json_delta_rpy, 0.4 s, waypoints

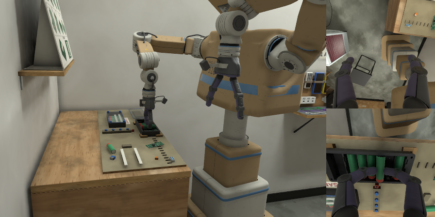R 328 -209 28, -1 0 -100, 16 99 0, 12, tips 0 -15 130, 0 13 130. L 279 254 233, 0 0 -100, 0 -100 0, 126, tips 0 75 146, 0 -74 147. Base. Camera 757 848 413, -42 -88 -25, -91 42 4

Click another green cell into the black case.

{"right": {"position": {"x": 0.1, "y": 2.7, "z": 4.5}, "rotation": {"roll": 0.0, "pitch": 0.2, "yaw": 0.0}, "grip": 0.13, "thumb": {"thumb_x": 0.0, "thumb_y": -1.5, "thumb_z": 0.2}, "index": {"index_x": 0.0, "index_y": 1.5, "index_z": 0.1}}, "left": {"position": {"x": -0.1, "y": 0.2, "z": 0.0}, "rotation": {"roll": 0.1, "pitch": 0.0, "yaw": 0.0}}, "base": {"forward": 0.6, "left": 0.6, "turn_left": 0.0}}
